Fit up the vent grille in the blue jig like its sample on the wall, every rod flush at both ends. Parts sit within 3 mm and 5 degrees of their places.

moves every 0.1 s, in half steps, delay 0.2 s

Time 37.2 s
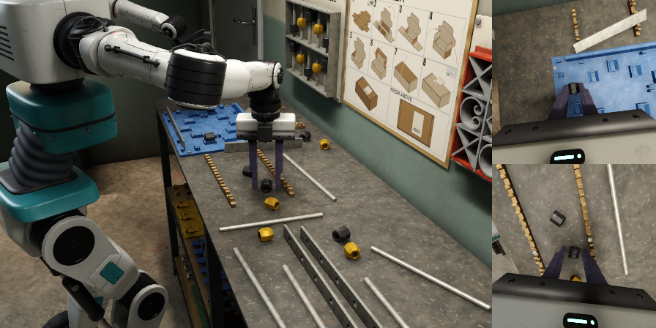C526 R510640503500600500600500491043e480555436 L469630635536593511528500404025e377550654

R500500500500500500475
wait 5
L501514502
L503528500
L502530499
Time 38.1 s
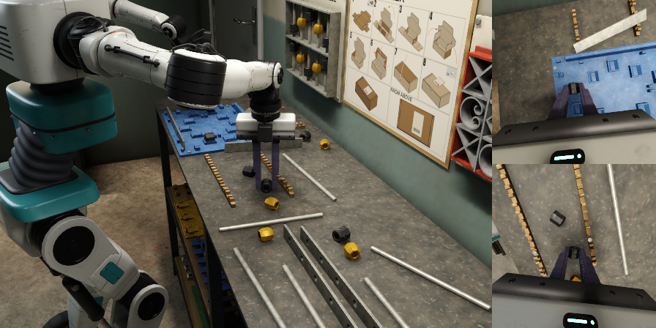C526 R510640503500600500600500491026e480555436 L469630635536593511528500404025e377550654

L500522500
L498512501
hold
L500500500
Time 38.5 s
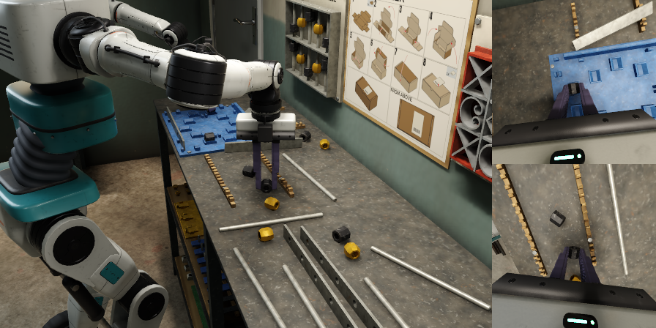C526 R510640503500600500600500491026e480555436 L469636635536593511528500404025e378553654

hold
L500500500500500500510
hold
hold
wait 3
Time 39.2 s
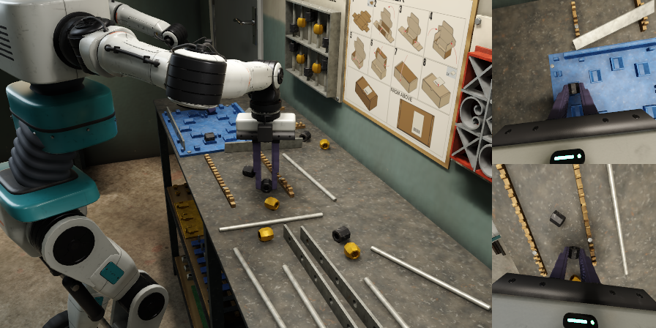C526 R510640503500600500600500491026e480555436 L469636635536593511528500404036e378553654

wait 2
R500474500 L500480500
R498446501 L496460501
R492422512500504500500 L478444508
R484414527498510501500 L456446514e455464515
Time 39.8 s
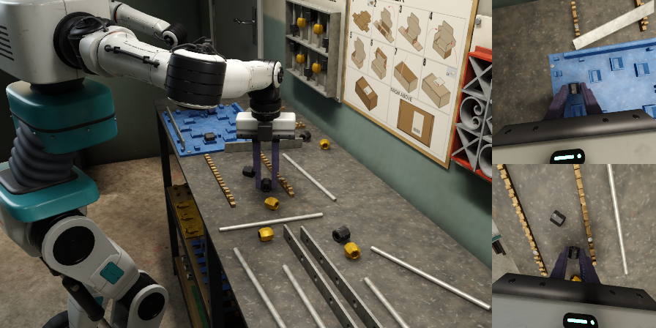C526 R510636503501600500600500491026e479555435 L469634635536593511528500404035e377551654

R466436555498520501500 L434462525
R451468581500528500500 L417484529
R443488596500532500500e556460568 L412496530
R440492599501534502500 L420500526
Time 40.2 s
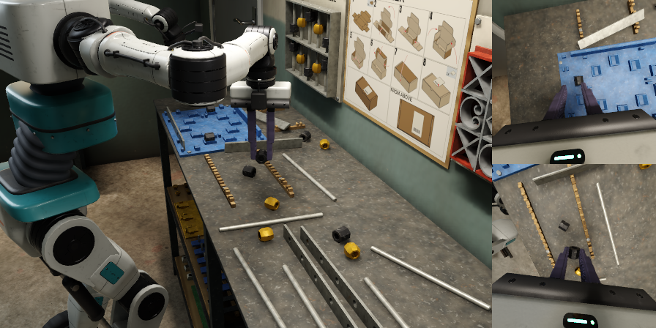C526 R504621512500600500598500480026e485551441 L458624639536593511528500404035e362546658

R443492596501536502500 L439500521
R441496595501536502500 L458500515
R441496597503534500500e538462607 L478502508
R441498597503534500500
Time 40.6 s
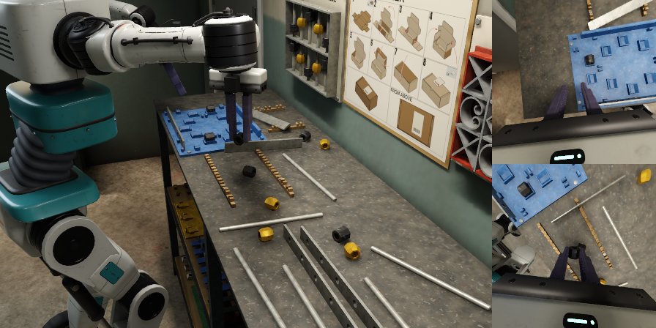C526 R491619533500600499590499456026e497542462 L443624644536592511528500404035e347547660

R443498596501536502500 L500500500
R441500597501536502500
R441502597503536500500
R441502597503534500500e491484618
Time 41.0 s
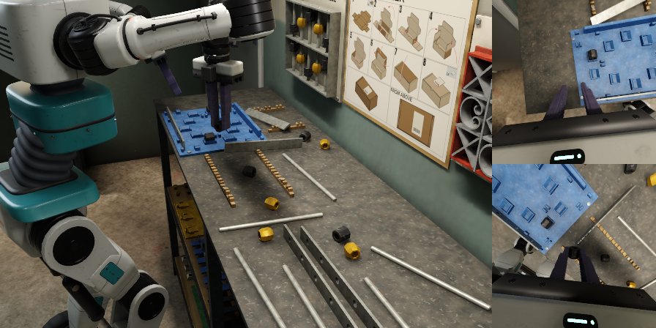C526 R478619554500600499575500434026e502536488 L441624645536593511528500404035e346547660

R443504596500534500500e482488618
R443506596502534499500e474494611
R441506595503534500500e466498605
R443508593503534500500
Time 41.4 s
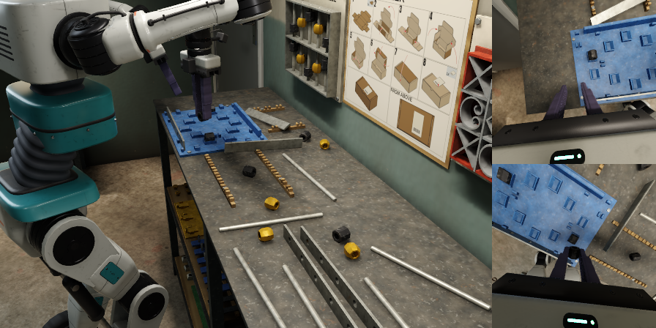C526 R465620575500600499555499417026e499534514 L441624645536593511528500404035e346547660

R446518588503532500500
R454530576503528500500
R474540546503516500500
R495544515
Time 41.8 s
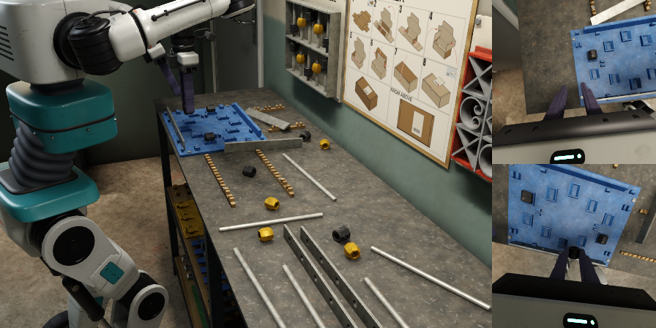C526 R453623595500600500533500406026e489536535 L441624645536593511528500404035e346547660

R503530500500500500500
hold
R500500500500500500500
hold
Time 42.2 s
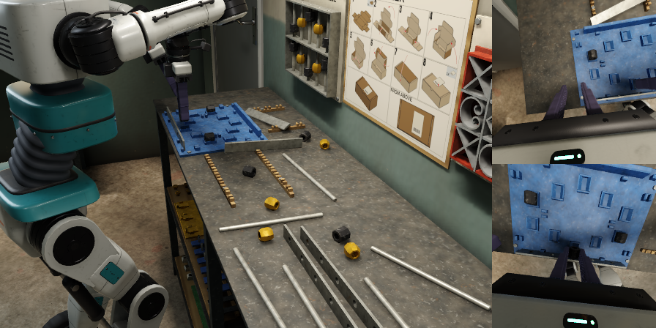C526 R451630599500600500529500404026e488540538 L441624645536593511528500404035e346547660

R502502499
R502516499
R502528499
R500530500
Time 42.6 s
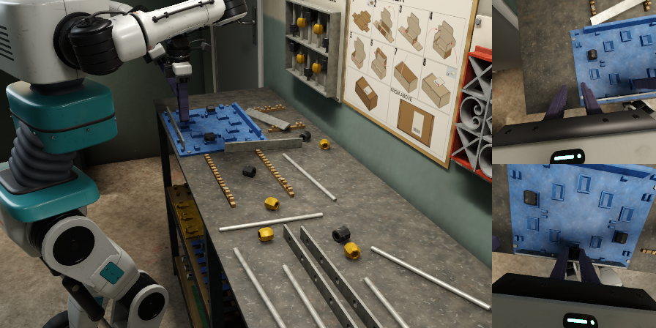C526 R451631598500600500529500404026e488541537 L441624645536593511528500404035e346547660

R500526500
R500514500
R500504500
hold
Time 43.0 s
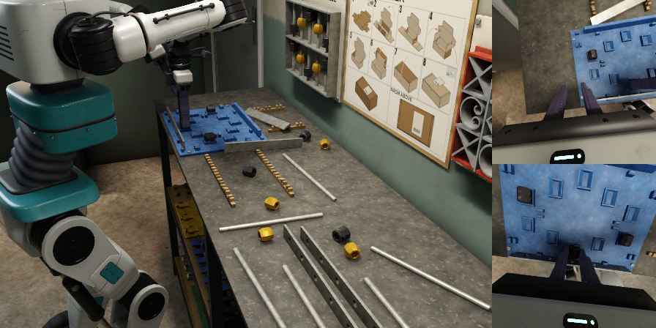C526 R451637598500600500529500404026e488544538 L441624645536593511528500404035e346547660

hold
R500500500500500500511
hold
hold
hold
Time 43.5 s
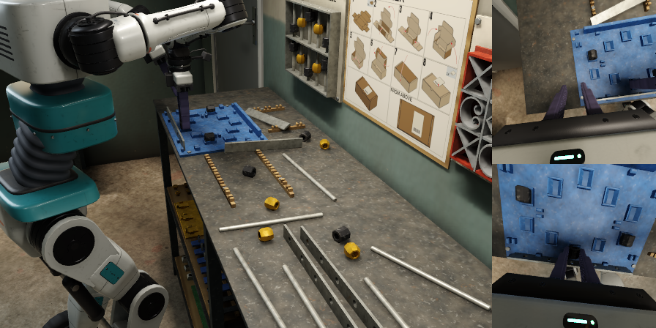C526 R451637598500600500529500404036e488544538 L441624645536593511528500404035e346547660

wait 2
R500476500
R503450495500502500506
R515436474500508500500
R527440448500514500500
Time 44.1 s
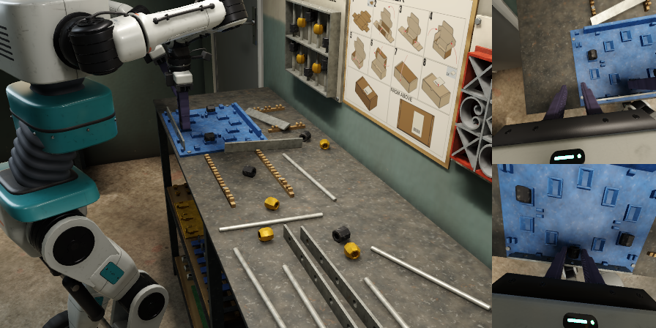C526 R451633598500600500529500404037e489541537 L441624645536593511528500404035e346547660

R540462424500518500500
R547484407500522500500e539476407
R550494402498526501500e534482401
R550494402497526500500
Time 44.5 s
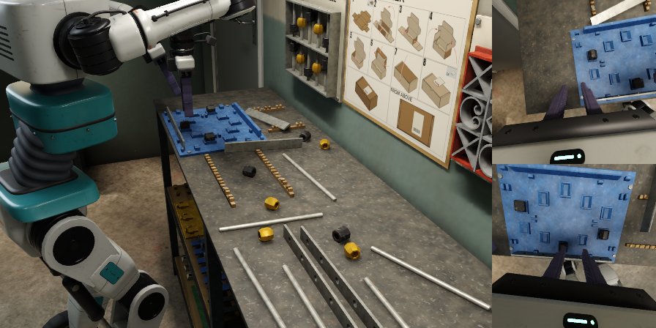C526 R458623585500600501518501402043e496534520 L441624645536593511528500404035e346547660

R552496401497524500500
R553496399497526500500
R552496401498526501500
R550498402498524501500
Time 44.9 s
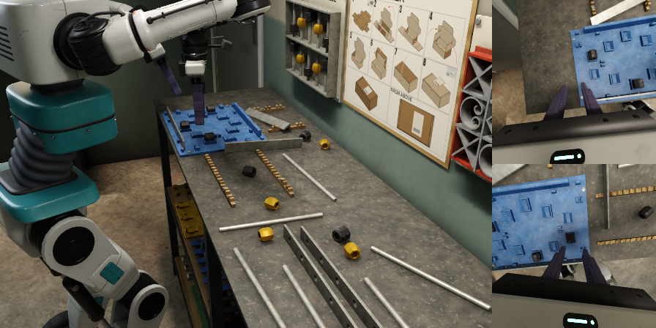C526 R469622564500600501498501400043e502533495 L441624645536593511528500404035e346547660

R552500401497524500500e486514378
R552500401499526498500
R552500401499526498500
R552502401497526500500
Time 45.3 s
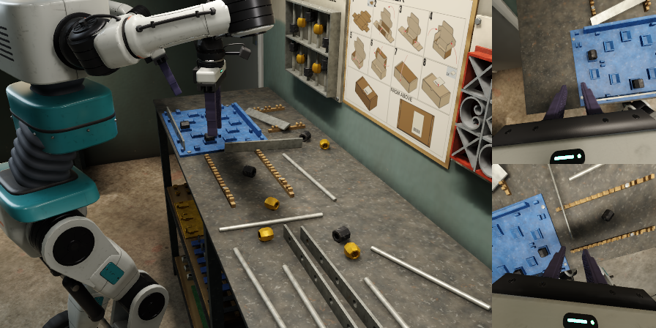C526 R481621542500600501479501402043e498537467 L441624645536593511528500404035e346547660

R552504401497526500500
R555504401497524500500
R555504401497524500500
R555504401499526498500
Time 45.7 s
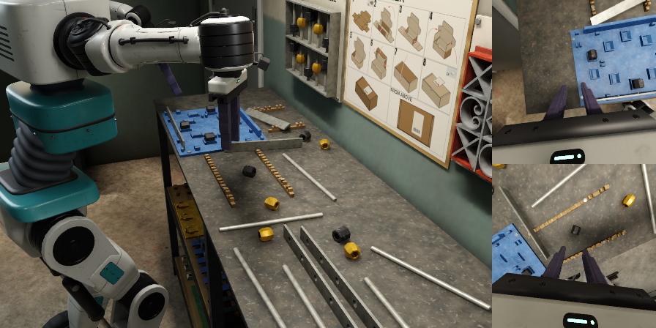C526 R491622521500600501460501408043e486550442 L441624645536593511528500404035e346547660

R553506399499526498500
R553506399496526498500e437552457
R553506402496524498500e444546469
R550508410497522500500
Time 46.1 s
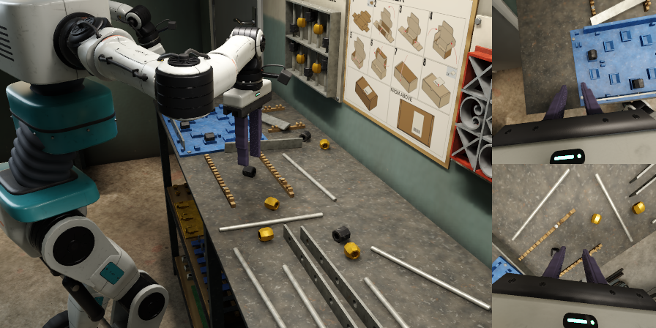C526 R502623499500600501444501417043e470562429 L441624645536593511528500404035e346547660

R534520435497516500500
R520528465497508500500
R510520487499504498500
hold
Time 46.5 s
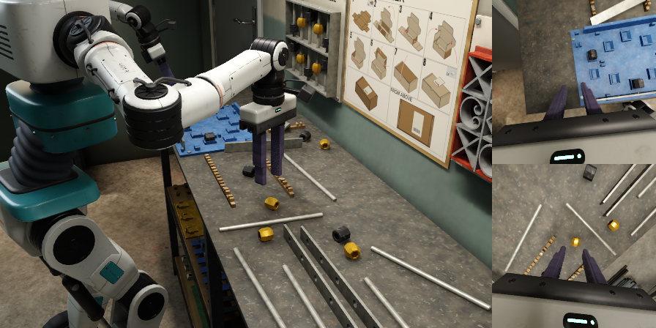C526 R511626483499600501433500426043e463566425 L441624645536593511528500404035e346546660

hold
hold
hold
hold
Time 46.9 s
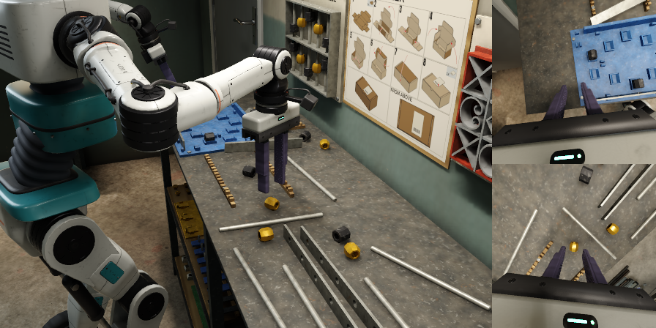C526 R512628482500600500432500427043e463566425 L441624645536593511528500404035e346546660

hold
R501500502
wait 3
R499516498
R499532498498500501500
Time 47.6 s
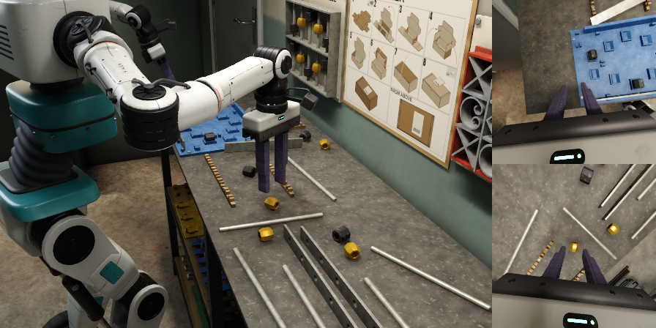C526 R512628482500600500432500427043e463566425 L441624645536593511528500404035e346546660

R499540498
R502540499
R500534500
R500526500
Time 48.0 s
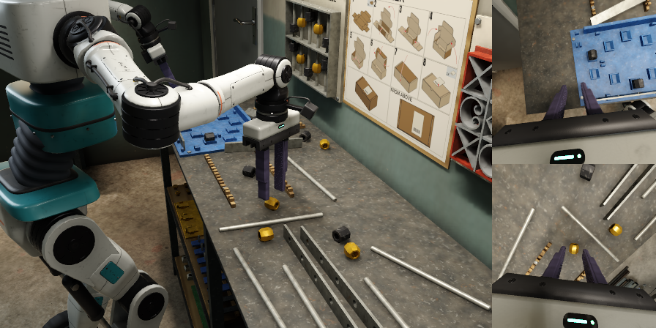C526 R512635482499600500432499427043e463565425 L441624645536593511528500404035e346546660

R500514500
hold
hold
R500500500500500500460
